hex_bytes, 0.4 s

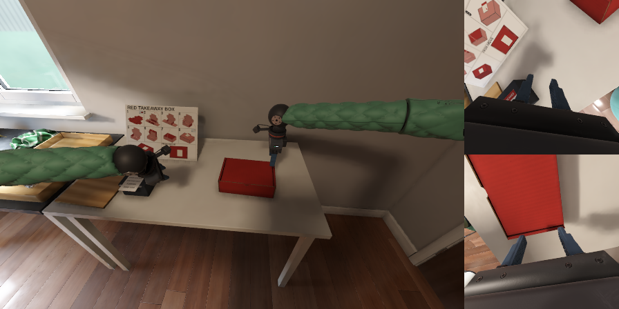R 181 494 597, 0 100 0, 14 0 99, 64. L -274 486 495, 8 81 58, 44 49 -75, 34. Base. Head 5 38. Camera 645, 0 62 78, 100 0 0

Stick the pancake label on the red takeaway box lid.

8008028068008008006BB3517356E394182CBB3B187FD8007FC800800
